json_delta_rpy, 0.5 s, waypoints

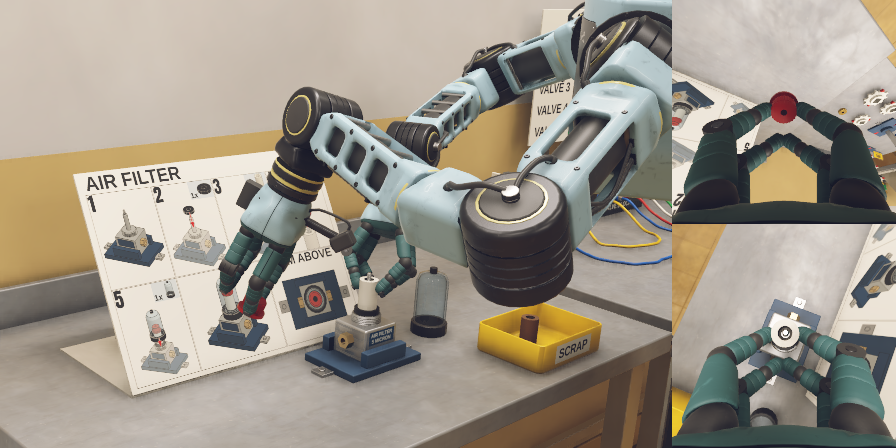R 371 -48 109, 12 50 -86, 97 -23 0, 19, tips 18 -17 131, 19 19 131, -19 4 127, -19 -7 127. L 484 252 187, 37 2 -93, 5 100 4, 20, tips 19 18 131, 19 -18 131, -19 -6 127, -19 5 127. Base. Camera 190 1329 585, 17 -95 -27, -98 -19 6

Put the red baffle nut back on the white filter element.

{"right": {"position": {"x": -0.3, "y": 1.0, "z": -0.2}, "rotation": {"roll": -0.2, "pitch": 0.1, "yaw": 0.5}, "grip": 0.32, "thumb": {"thumb_x": 0.0, "thumb_y": -10.1, "thumb_z": 0.2}, "index": {"index_x": 0.0, "index_y": 9.9, "index_z": 0.4}, "middle": {"middle_x": 0.0, "middle_y": 14.0, "middle_z": 2.5}, "ring": {"ring_x": 0.0, "ring_y": -12.2, "ring_z": 1.6}}, "left": {"position": {"x": -1.2, "y": -4.3, "z": 0.8}, "rotation": {"roll": 0.1, "pitch": 0.0, "yaw": 0.0}, "grip": 0.05, "thumb": {"thumb_x": -0.1, "thumb_y": -14.0, "thumb_z": -5.0}, "index": {"index_x": -1.0, "index_y": 24.0, "index_z": -11.0}, "middle": {"middle_x": 0.0, "middle_y": 8.8, "middle_z": -4.2}, "ring": {"ring_x": 0.0, "ring_y": -9.6, "ring_z": -4.8}}, "base": {"forward": 0.0, "left": 0.2, "turn_left": 0.0}}
